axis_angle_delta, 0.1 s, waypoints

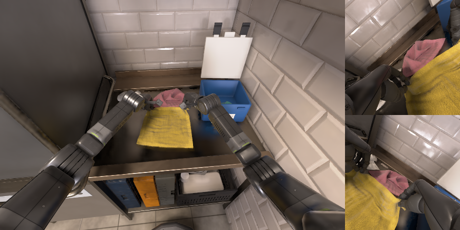R 655 -135 923, 27 18 -95, 95 13 29, 0, tips 15 46 125, 23 54 127, 7 55 128, -12 47 121, -27 49 110. L 680 62 907, 17 -5 -98, -97 16 -18, 0, tips 18 -46 122, 30 -55 126, 4 -52 124, -13 -49 122, -28 -51 110. Base. Head -6 46. Camera 74 -8 1476, 69 -7 -72, -10 -100 0

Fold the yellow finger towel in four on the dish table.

right position: 0.0 0.0 0.0; rotation: -0.01 0.65 -0.76 0.1; thumb: 0.6 3.9 -2.1; index: -0.4 -2.5 -1.1; middle: -0.3 -1.6 -0.9; ring: 0.0 0.0 0.0; little: 0.0 0.0 0.0
left position: -1.6 0.4 1.4; rotation: -0.49 -0.76 0.42 3.8; gripper: 0.1; thumb: 0.1 -2.7 -1.5; index: -1.0 2.0 -0.9; middle: 0.1 0.8 -0.3; ring: 0.0 0.0 0.0; little: 0.0 0.0 0.0
base: 0.0 0.0 0.0
head: 0.9 0.1
